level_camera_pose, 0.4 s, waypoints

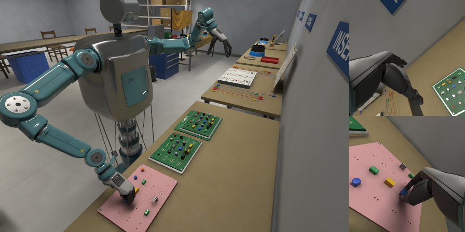R -181 663 418, 3 100 -2, 87 -4 -49, 2, tips 15 34 124, 16 59 125, 7 43 72. L 261 233 1069, 0 100 0, -88 0 48, 96, tips 15 12 123, 21 -106 124, 4 -106 125. Base. Camera 682, 1 53 85, 100 -1 0
R455666355503600498587496451002t500500500i500500500m500500500 L565558517500600500412500548096t500500500i500500500m500500500 B500500500

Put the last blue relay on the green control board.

R459656360503600498587497451000t501512496i502487496m500500496 B500499500
